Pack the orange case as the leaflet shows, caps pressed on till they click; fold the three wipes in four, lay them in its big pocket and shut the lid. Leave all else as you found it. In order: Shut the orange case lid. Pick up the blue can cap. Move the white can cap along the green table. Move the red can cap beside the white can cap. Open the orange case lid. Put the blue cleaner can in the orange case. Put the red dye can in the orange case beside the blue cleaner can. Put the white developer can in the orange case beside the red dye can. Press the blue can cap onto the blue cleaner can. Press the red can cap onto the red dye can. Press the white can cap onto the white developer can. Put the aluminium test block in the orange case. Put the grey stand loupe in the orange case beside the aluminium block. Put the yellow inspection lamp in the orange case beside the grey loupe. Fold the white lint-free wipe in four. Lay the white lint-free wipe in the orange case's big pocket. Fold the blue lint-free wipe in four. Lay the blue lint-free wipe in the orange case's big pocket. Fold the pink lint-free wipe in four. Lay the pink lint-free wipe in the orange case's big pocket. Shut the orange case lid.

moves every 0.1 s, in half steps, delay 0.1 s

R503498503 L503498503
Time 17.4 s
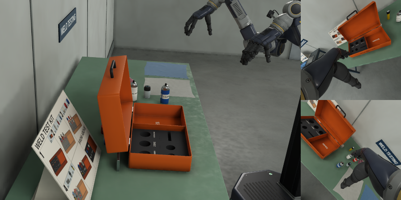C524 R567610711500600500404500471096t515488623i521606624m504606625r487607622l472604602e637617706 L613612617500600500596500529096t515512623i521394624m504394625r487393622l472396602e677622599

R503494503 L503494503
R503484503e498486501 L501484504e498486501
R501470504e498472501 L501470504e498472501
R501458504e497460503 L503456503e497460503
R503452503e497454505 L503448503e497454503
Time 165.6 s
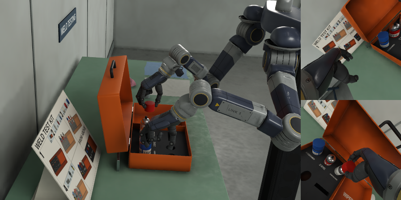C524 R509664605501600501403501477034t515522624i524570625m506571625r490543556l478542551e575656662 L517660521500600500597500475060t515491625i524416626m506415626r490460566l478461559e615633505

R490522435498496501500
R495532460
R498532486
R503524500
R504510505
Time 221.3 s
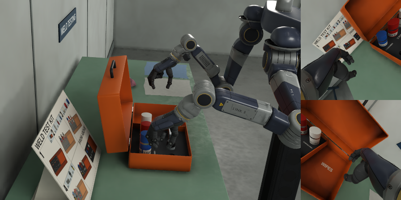C524 R521664664500600500401499487052t515514624i524580625m506580625r490540566l478539559e598668681 L520660521500600500597500475026t515474624i523433625m506433625r490460566l478461560e619629502

R462500592500508500500
R462498589501508502500e473486530
R462498589501508502500e473482533
R460498590500508500500
R458500587500508500500
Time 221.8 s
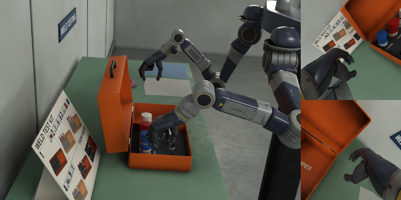C524 R510663689500600500400500494052t515514624i524580625m506580625r490540566l478539559e591665688 L520660521500600500597500475026t515474624i523433625m506433625r490460566l478461560e619629502

R444500573501506502500
R430500556501504502500
R416502531
R408504511
R405504501
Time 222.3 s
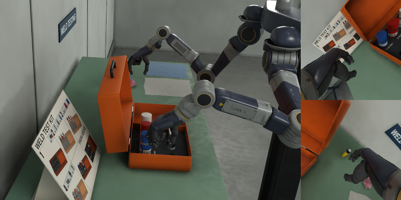C524 R492664706500600500400500499052t515514624i524580625m506580625r490540566l478539559e580657695 L520660521500600500597500475026t515474624i523433625m506433625r490460566l478461560e619629502

R404504497
R405506496
R409512497500502503500
R432530497
R459546498
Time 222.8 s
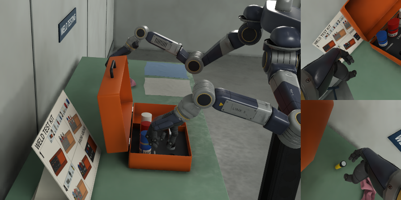C524 R466666707501600500400501499052t515514624i524580625m506580625r490540566l478539559e563641696 L520660521500600500597500475026t515474624i523433625m506433625r490460566l478461560e619629502

R483546498
R496536498
R503520497
R503506497
R502500499
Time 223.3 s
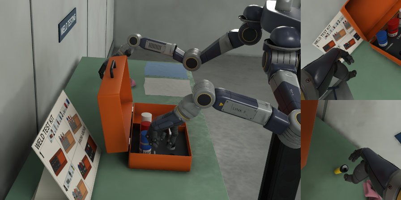C524 R460676706500600500400500500052t515514624i524580625m506580625r490540566l478539559e561639695 L520660521500600500597500475026t515474624i523433625m506433625r490460566l478461560e619629502

hold
R503500500t500504500i500496500m500496500
R503504500t500505500i500498500m500498500
R503510500t500503500i500497500m500497500
R503518500t500505500i500498500m500498500
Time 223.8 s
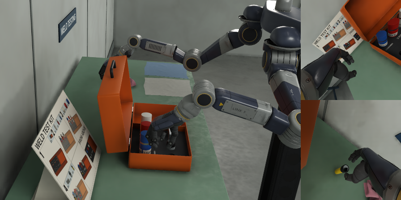C524 R460678706500600500400500500045t515517624i523577625m506578625r490540566l478539559e562640695 L520660521500600500597500475026t515474624i523433625m506433625r490460566l478461560e619629502

R504524502t501511498i500494499m500494499r500500497l501500498
R504524502t500502500i500499500m500499500r500500501l501500501
R503524500t500496500i500501500r500500501
R503522500t499493501
R503518500
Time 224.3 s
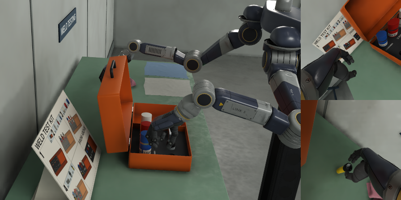C524 R460684706500600500400500500041t515520624i524575625m506576625r490540566l479539560e562641694 L520660521500600500597500475026t515474624i523433625m506433625r490460566l478461560e619629502

R503512500
R503508500
R504504502
hold
hold
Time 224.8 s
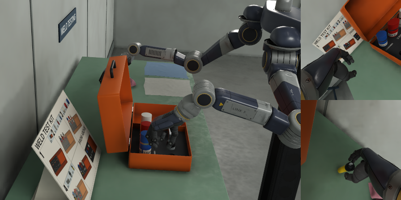C524 R461687706500600500400500500044t515518624i524576625m506576625r490540566l479539560e563642694 L520660521500600500597500475026t515474624i523433625m506433625r490460566l478461560e619629502

hold
Rt500506500i500496500m500496500
hold
Ri500496500m500496500
Rt500504500i500496500m500496500
Rt500503500i500496500m500496500
Rt500503500i500496500m500496500
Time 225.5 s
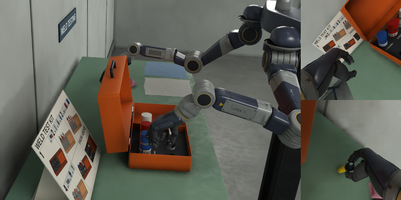C524 R461687706500600500400500500033t515524624i523571625m506571625r490540566l479539560e563642694 L520660521500600500597500475026t515474624i523433625m506433625r490460566l478461560e619629502

Rt500504500i500496500m500496500
Rt500499500i500496500m500501500
Ri500499500m500501500
Rt500507498i500498499m500497499r500500499l500500499
Rt501516496i499496499m500493498r500500497l500500497
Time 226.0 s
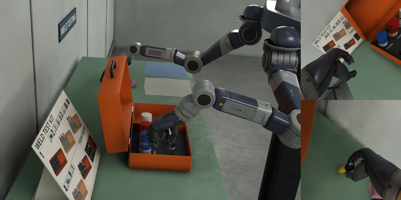C524 R461687706500600500400500500030t515524624i524567625m506569625r490540566l479539560e563642694 L520660521500600500597500475026t515474624i523433625m506433625r490460566l478461560e619629502

Rt501512498m500494499
Rt501512497i499494498m500494498r500500497
Ri499493498m500493498r500500497l501500498
Rt501513497i499492498m500492497l501501498
Ri499493499r500500497l501501498
Rr500500497l500500498
R503486500
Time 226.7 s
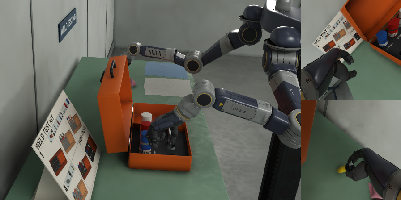C524 R461687706500600500400500500026t515527624i523567625m507567625r490540561l479540555e563642694 L520660521500600500597500475026t515474624i523433625m506433625r490460566l478461560e619629502

R503466500m499493498r500501497l500500498
R506442501
R516422500
R537422501t501515496i499492498r499501498l500501498
R564442502t502517495m500491497
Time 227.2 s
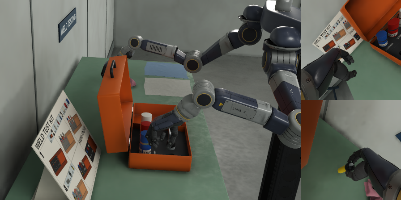C524 R462675706499600500400499500025t515527624i523567625m506567625r490541558l479540553e563641695 L519660521500600500597500475026t515474624i523433625m506433625r490460566l478461560e619629502

R585464502t502519494i499491497r500501499
R593476503r500502499
R593480503l500501500
R595480502
R594480500
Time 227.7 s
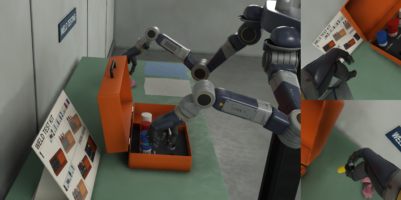C524 R483665706499600500400499500025t515527624i524567625m506567625r490543556l478541551e575653695 L520660521500600500597500475026t515474624i523433625m506433625r490460566l478461560e619629502

R594482497
R589484486500498497500
R580486462500496497500
R564490439499494498500
R550494422499492498500
